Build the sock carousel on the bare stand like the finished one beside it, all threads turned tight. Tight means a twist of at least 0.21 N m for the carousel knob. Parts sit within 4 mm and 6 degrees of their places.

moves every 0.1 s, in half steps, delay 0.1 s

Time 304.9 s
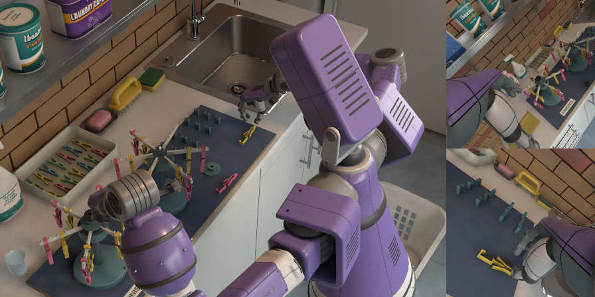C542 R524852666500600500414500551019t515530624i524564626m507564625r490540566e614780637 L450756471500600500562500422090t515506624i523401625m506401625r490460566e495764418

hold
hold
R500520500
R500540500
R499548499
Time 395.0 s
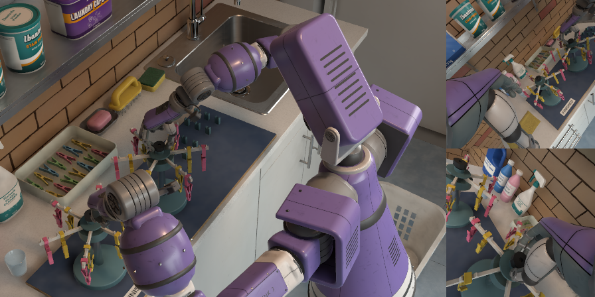C542 R459812592500600501400500498027t515525624i524567625m506568625r490542557e549757628 L450756471500600500562500422090t515506624i523401625m506401625r490460566e495765418

R500500500500472500500t500495500i500504500m500505500
R500500500499450499500t500496500i500505500r500499504
R499498501499434499500r500499506
R499498501500424500500
R499498501500418500500r500500505
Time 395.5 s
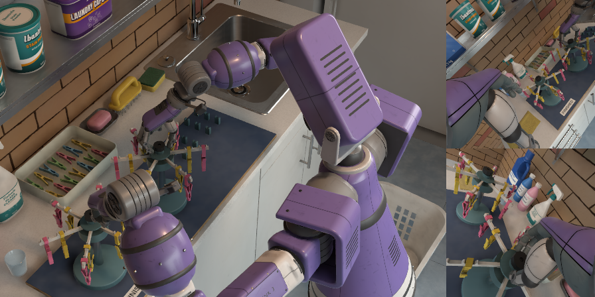C542 R459812592501600500408501461037t515521624i524573625m506573625r490540562e549762629 L450756471500600500562500422090t515506624i523401625m506401625r490460566e495764418

R497500500500418500500
R499500499500426500500e459520470
R500500497500440500500r500500501
R500498500500462500500
R500502500
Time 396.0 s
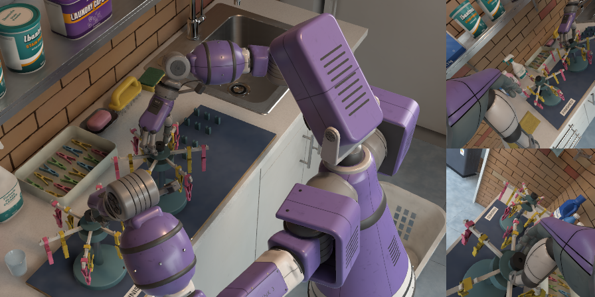C542 R459812592501600500449501414038t515521624i524573625m506573625r490540566e540768623 L450756471500600500562500422090t515506624i523401625m506401625r490460566e495764418

hold
hold
Rt500504500i500496500m500495500
hold
Rt500504500m500495500
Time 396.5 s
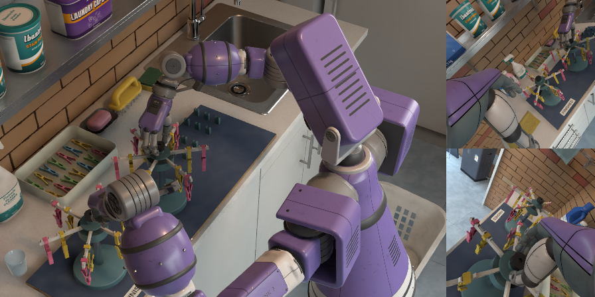C542 R459812592501600500451501413034t515522624i524571625m506571625r490540566e540768622 L450756471500600500562500422090t515506624i523401625m506401625r490460566e495764418

Rt500503500i500496500m500495500
Rt500503500i500496500m500495500
Rt500499500m500498500
Ri500496500m500500499
Rt501513497i499495499m500493497r500500499
Rt502527492i498489497m500487495r500500497
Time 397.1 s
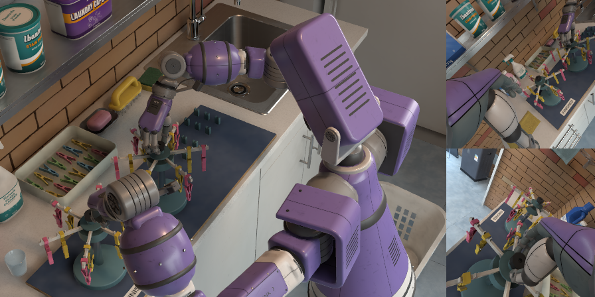C542 R459812592501600500450501413026t515525624i524566625m506566625r490540566e540768622 L450756471500600500562500422090t515506624i523401625m506401625r490460566e495764418

Rt503528491i498488496m499486495
R500500500500508500500t502524492i498489496m499487495r500500497
R500502500500522500500t502524492i498488496m499486495r500500497
R500502500499532501500
R500504500499538501500m500487495r500500497
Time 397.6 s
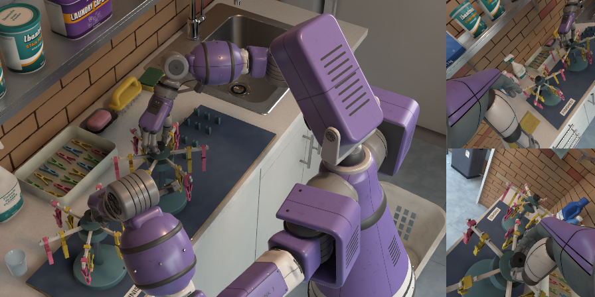C542 R459812592501600500440501420023t515527624i523565625m505565625r490540561e543768625 L450756471500600500562500422090t515506624i523401625m506401625r490460566e495764418

R500504500500540500500
R500504500500538500500t503526491i498488496m500486494r500501497e522480515
R500504500500534500500t504530489i498486495m500484493
R500504500500530500500t505533487i498484495m500483492r500501498
R500504500500526500500t505535486m500482492r500501499
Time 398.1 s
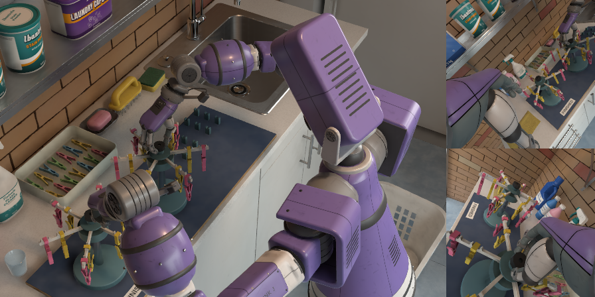C542 R459812592500600500418500443023t514527624i524565625m506565625r490541557e548764628 L450756471500600500562500422090t515506624i523401625m506401625r490460566e495764418

R500504500500526500500
R500504500501526499500r499501499
R500504500501526499500
R501504501500524500500
R501504501500524500500t508535485r500501500
